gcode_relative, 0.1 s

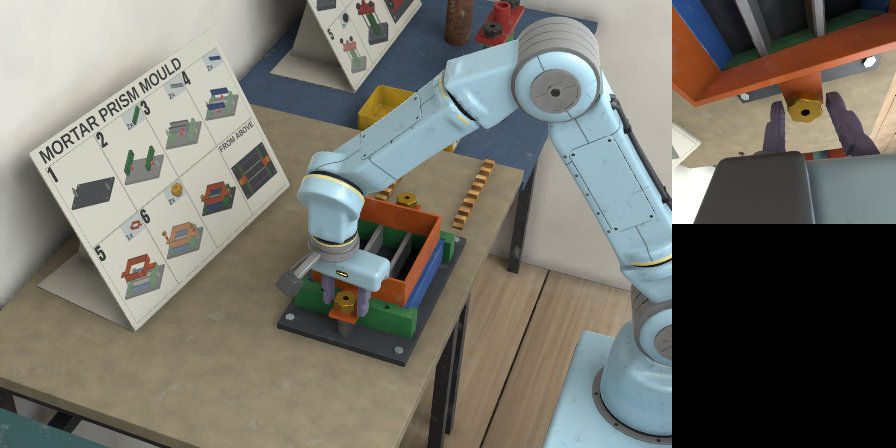R 515 109 877, 0 0 -100, -100 9 0, 42. Camera 102 1130 1893, 29 -72 -63, -92 -39 2

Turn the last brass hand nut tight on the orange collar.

G91 G1 X-1.9 Y3.9 Z-0.2 A0.4 B0.3 C13.2 S42.1
